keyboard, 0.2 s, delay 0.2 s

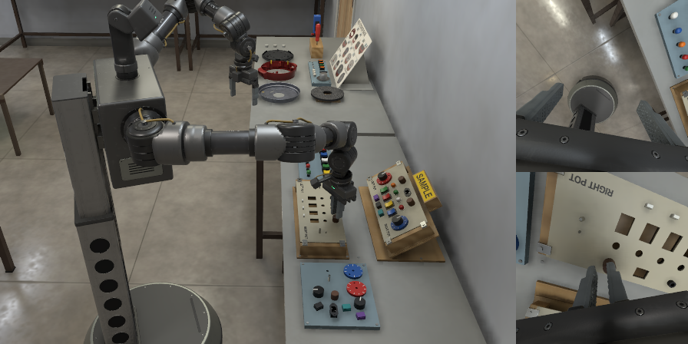R 257 976 1267, 0 100 0, -51 0 86, 16. L -52 800 1765, 0 100 0, 71 0 -70, 110. Camera 1069, 0 54 84, 100 0 0

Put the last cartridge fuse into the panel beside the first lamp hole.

R> a11 s52 q2
